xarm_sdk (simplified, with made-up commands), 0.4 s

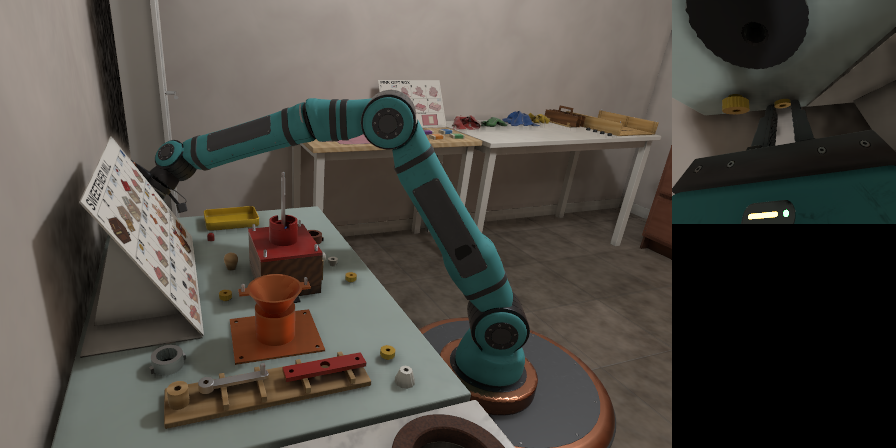R 880 -515 17, 69 12 -71, -18 98 0, 21. Base. Camera 957 650 506, -47 -79 -39, -87 50 4
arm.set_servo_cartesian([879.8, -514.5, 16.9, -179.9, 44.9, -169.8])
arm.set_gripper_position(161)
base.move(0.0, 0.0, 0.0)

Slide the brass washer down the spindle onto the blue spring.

arm.set_servo_cartesian([854.8, -514.1, 61.3, -179.8, 44.9, -169.8])
arm.set_gripper_position(85)
